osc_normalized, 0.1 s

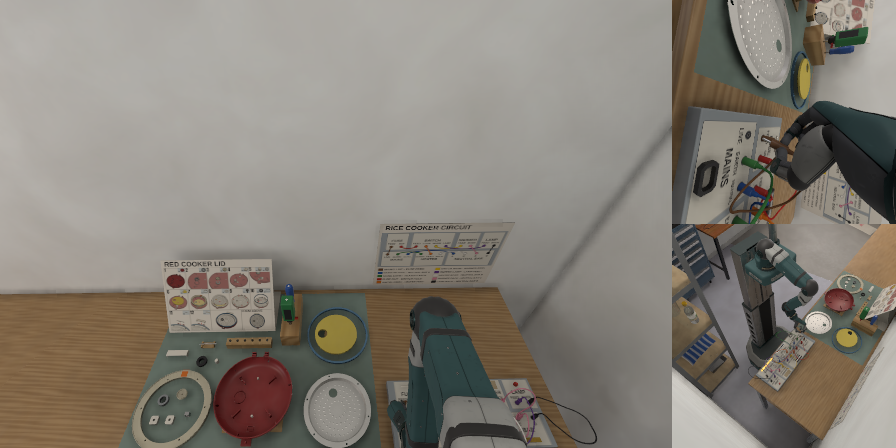R 375 -6 88, 42 -50 -76, 69 72 -9, 0, tips 18 35 106, 19 55 108, 6 45 63. Base. Camera 23 182 1150, 74 8 -66, 10 -99 0

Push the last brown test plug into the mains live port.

[0.005, 0.006, -0.002, -0.034, -0.088, 0.038, 0.99, 0.000, 0.000, 0.000, 0.000, 0.000, 0.000, 0.000, 0.000, 0.000, 0.000, 0.000, 0.000]
